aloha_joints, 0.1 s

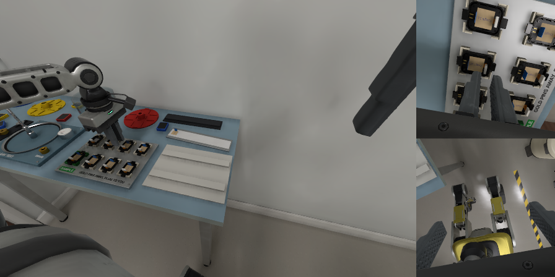R joints 140 34 -89 112 -41 100 -98, 267 -97 334, 0 0 -100, 0 -100 0, 110. L joints 69 93 -72 109 90 -87 -64, 337 459 59, 0 0 -100, -98 -17 0, 14. Torso joints 327. Base. Head 25 42. Camera 116 35 407, 67 31 -67, 42 -91 0
[1.204, 1.619, -1.260, 1.902, 1.570, -1.517, -1.111, 0.13, 2.442, 0.600, -1.562, 1.949, -0.708, 1.743, -1.707, 1.00, 0.327, 0.000, 0.000, 0.000, 0.437, 0.735]

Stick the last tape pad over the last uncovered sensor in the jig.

[1.215, 1.453, -1.227, 1.822, 1.531, -1.576, -1.048, 0.13, 2.441, 0.600, -1.562, 1.949, -0.708, 1.743, -1.707, 1.00, 0.327, 0.000, 0.000, 0.000, 0.437, 0.735]
